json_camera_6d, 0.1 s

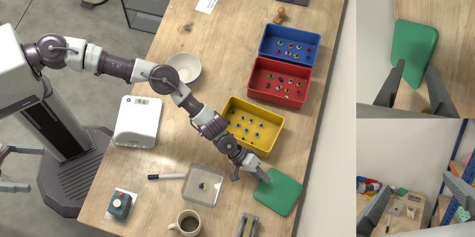R -353 121 1014, 100 7 -3, -7 70 -71, 104. L 311 224 1516, 67 64 37, -48 -1 88, 40. Camera 2401, -8 -41 -91
{"right": {"position": [-0.353, 0.121, 1.014], "rotation": [0.027, -0.707, -0.706, -0.071, 0.703, -0.707], "gripper": 0.104}, "left": {"position": [0.311, 0.224, 1.516], "rotation": [-0.566, 0.769, -0.297, -0.477, -0.013, 0.879], "gripper": 0.040}}

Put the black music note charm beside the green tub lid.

{"right": {"position": [-0.353, 0.121, 1.014], "rotation": [0.026, -0.708, -0.706, -0.072, 0.703, -0.708], "gripper": 0.104}, "left": {"position": [0.295, 0.203, 1.499], "rotation": [-0.553, 0.771, -0.317, -0.581, -0.083, 0.810], "gripper": 0.040}}
